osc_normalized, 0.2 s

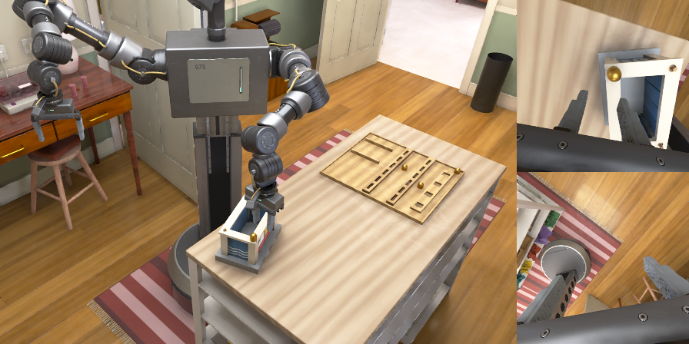R 343 -507 337, 0 0 -100, 0 -100 0, 110. L 628 93 181, 0 0 -100, -74 -67 0, 42. Base. Camera 1622 -84 1141, -79 12 -61, 13 99 3

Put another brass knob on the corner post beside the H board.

[0.000, 0.000, 0.000, 0.000, 0.000, 0.000, -1.00, -0.126, 0.260, -0.019, 0.002, -0.008, 0.082, 0.23, 0.000, 0.000, 0.000]
